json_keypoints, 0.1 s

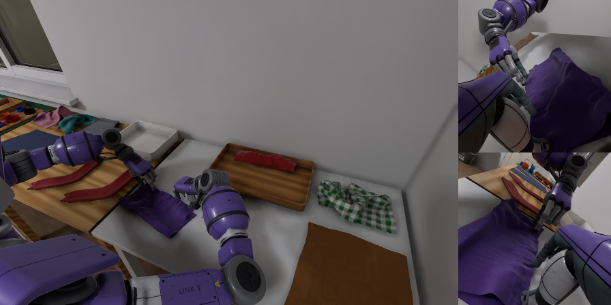R 524 -67 801, 5 20 -98, 19 96 21, 25, tips 15 20 124, 15 77 126, 7 43 74, -10 40 66. L 534 108 801, -1 -20 -98, 9 97 -20, 24, tips 15 -20 124, 15 -75 125, 6 -43 74, -10 -41 66. Base. Camera 71 -467 1468, 72 34 -61, 41 -91 -3
{"right": {"points": [518.8, -91.3, 918.3, 520.3, -88.8, 796.3, 528.7, -45.7, 805.5], "thumb": [14.9, 20.2, 124.5], "index": [14.7, 76.7, 125.6], "middle": [6.6, 43.5, 74.5], "ring": [-9.9, 40.4, 65.6]}, "left": {"points": [535.9, 132.1, 918.4, 536.3, 129.4, 796.4, 532.3, 86.1, 805.5], "thumb": [15.1, -19.6, 124.3], "index": [15.2, -74.8, 125.2], "middle": [6.1, -43.0, 73.7], "ring": [-10.0, -40.6, 65.8]}, "base": [0.0, 0.0, 0.000]}

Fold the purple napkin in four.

{"right": {"points": [516.3, -97.4, 914.3, 516.7, -98.4, 791.5, 526.5, -48.2, 802.3], "thumb": [15.9, 12.2, 124.5], "index": [14.7, 76.5, 125.6], "middle": [6.6, 43.5, 73.7], "ring": [-9.9, 40.4, 65.7]}, "left": {"points": [536.2, 132.2, 914.1, 536.3, 129.5, 792.0, 532.1, 85.1, 801.5], "thumb": [14.3, -17.8, 124.5], "index": [15.1, -75.0, 125.4], "middle": [6.0, -43.5, 73.8], "ring": [-10.0, -40.6, 65.9]}, "base": [0.1, -0.1, 0.000]}
